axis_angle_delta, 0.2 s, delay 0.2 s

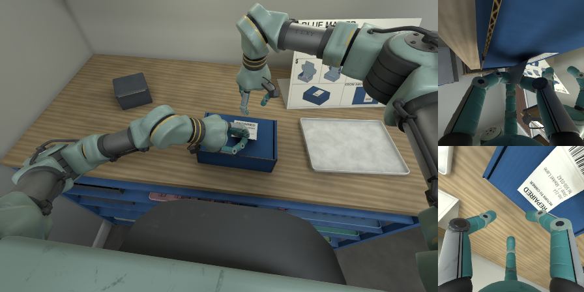R 587 -31 983, 10 -8 -99, -13 99 -9, 59, tips 0 -38 147, 32 18 147, -33 19 146. L 451 -14 978, 40 -74 -53, 75 60 -27, 0, tips 0 7 147, 9 -5 146, -4 -3 146. Base. Head 7 55. Camera 98 11 1431, 57 7 -82, 13 -99 0

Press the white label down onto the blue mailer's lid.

right position: -1.9 -0.5 -2.6; rotation: 0.55 0.83 -0.08 0.1; gripper: 5.9; thumb: 0.0 0.0 0.0; index: 0.0 0.0 0.0; middle: 0.0 0.0 0.0
left position: 0.0 -0.2 0.0; rotation: -0.08 0.13 0.99 0.7; thumb: 0.0 -0.8 -0.4; index: -0.8 0.4 -0.4; middle: 0.8 0.6 -0.5
base: 0.0 0.0 0.0
head: 0.1 -0.1
